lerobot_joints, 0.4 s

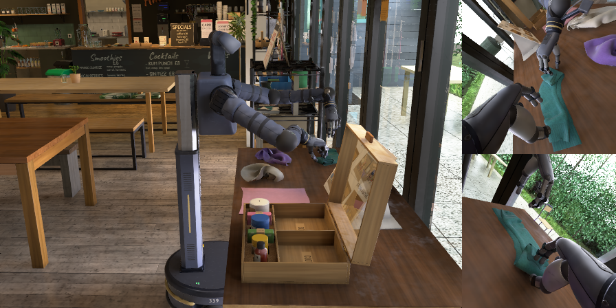R joints 62 34 -89 111 10 -60 74, 547 -27 35, 29 11 -95, 89 33 31, 28, tips 15 25 124, 24 69 125, 6 68 125, -10 40 66, -21 39 59. L joints 71 27 -60 58 98 -82 -65, 632 146 112, 0 0 -100, -1 100 0, 50, tips 15 -14 125, 24 -79 125, 6 -80 126, -10 -40 66, -21 -39 60. Torso joints 683. Base. Camera 45 -2206 743, 3 95 -30, 100 -3 -2
{"right_j1.pos": 61.5, "right_j2.pos": 34.1, "right_j3.pos": -89.0, "right_j4.pos": 110.7, "right_j5.pos": 10.2, "right_j6.pos": -60.2, "right_j7.pos": 74.5, "right_grip.pos": 30, "right_thumb_x.pos": 15.0, "right_thumb_y.pos": 25.2, "right_thumb_z.pos": 124.2, "right_index_x.pos": 23.7, "right_index_y.pos": 68.8, "right_index_z.pos": 125.3, "right_middle_x.pos": 6.1, "right_middle_y.pos": 68.4, "right_middle_z.pos": 125.0, "right_ring_x.pos": -9.8, "right_ring_y.pos": 40.2, "right_ring_z.pos": 66.3, "right_little_x.pos": -21.5, "right_little_y.pos": 39.0, "right_little_z.pos": 59.1, "left_j1.pos": 70.7, "left_j2.pos": 27.5, "left_j3.pos": -59.9, "left_j4.pos": 58.4, "left_j5.pos": 97.6, "left_j6.pos": -81.6, "left_j7.pos": -65.1, "left_grip.pos": 53, "left_thumb_x.pos": 14.8, "left_thumb_y.pos": -13.9, "left_thumb_z.pos": 124.6, "left_index_x.pos": 24.0, "left_index_y.pos": -79.3, "left_index_z.pos": 125.3, "left_middle_x.pos": 6.1, "left_middle_y.pos": -79.5, "left_middle_z.pos": 125.5, "left_ring_x.pos": -9.8, "left_ring_y.pos": -39.9, "left_ring_z.pos": 66.2, "left_little_x.pos": -21.0, "left_little_y.pos": -39.5, "left_little_z.pos": 59.6, "t1.pos": 683.2, "forward.pos": 0.0, "left.pos": 0.0, "turn_left.pos": 0.0}

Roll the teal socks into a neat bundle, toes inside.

{"right_j1.pos": 59.9, "right_j2.pos": 33.7, "right_j3.pos": -89.2, "right_j4.pos": 109.2, "right_j5.pos": 8.3, "right_j6.pos": -59.0, "right_j7.pos": 75.0, "right_grip.pos": 30, "right_thumb_x.pos": 14.8, "right_thumb_y.pos": 24.7, "right_thumb_z.pos": 124.3, "right_index_x.pos": 23.7, "right_index_y.pos": 69.1, "right_index_z.pos": 125.4, "right_middle_x.pos": 6.1, "right_middle_y.pos": 68.9, "right_middle_z.pos": 125.1, "right_ring_x.pos": -9.9, "right_ring_y.pos": 41.0, "right_ring_z.pos": 65.9, "right_little_x.pos": -21.0, "right_little_y.pos": 39.7, "right_little_z.pos": 58.7, "left_j1.pos": 70.7, "left_j2.pos": 27.5, "left_j3.pos": -59.9, "left_j4.pos": 58.3, "left_j5.pos": 97.6, "left_j6.pos": -81.6, "left_j7.pos": -65.2, "left_grip.pos": 52, "left_thumb_x.pos": 14.9, "left_thumb_y.pos": -14.0, "left_thumb_z.pos": 124.7, "left_index_x.pos": 24.0, "left_index_y.pos": -79.4, "left_index_z.pos": 125.3, "left_middle_x.pos": 6.1, "left_middle_y.pos": -79.3, "left_middle_z.pos": 125.8, "left_ring_x.pos": -9.8, "left_ring_y.pos": -39.9, "left_ring_z.pos": 66.2, "left_little_x.pos": -20.7, "left_little_y.pos": -39.5, "left_little_z.pos": 59.7, "t1.pos": 683.2, "forward.pos": 0.0, "left.pos": 0.0, "turn_left.pos": 0.0}
